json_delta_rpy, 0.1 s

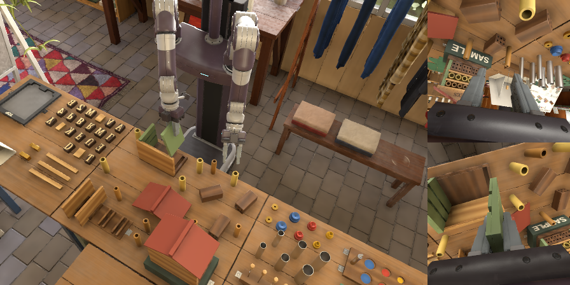R 472 111 254, 17 19 -97, 3 98 20, 18. L 457 379 227, 63 30 -71, -43 90 0, 44. Base. Camera 1193 628 1352, -55 -25 -80, -49 87 6

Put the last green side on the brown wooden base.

{"right": {"position": {"x": -1.3, "y": -0.1, "z": -1.6}, "rotation": {"roll": 0.2, "pitch": -0.2, "yaw": 0.0}, "grip": 0.10}}
